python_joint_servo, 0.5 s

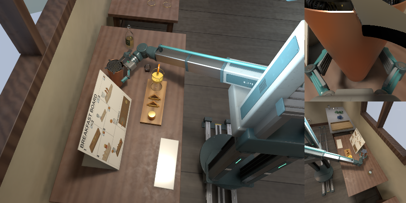R joints -65 74 178 176 79 -70 78, 209 856 900, -72 64 -27, 66 75 1, 96. Torso joints 696. Base. Camera -611 608 2046, 51 1 -86, 10 -99 4
arm.servo_j([-1.143, 1.290, 0.178, 0.176, 1.380, -1.224, 1.357])
arm.gripper.move(0.096)
torso.move(0.696)
base.move(0.000, 0.000, 0.000)

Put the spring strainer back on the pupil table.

arm.servo_j([-1.042, 1.288, 0.165, 0.163, 1.365, -1.313, 1.269])
arm.gripper.move(0.060)
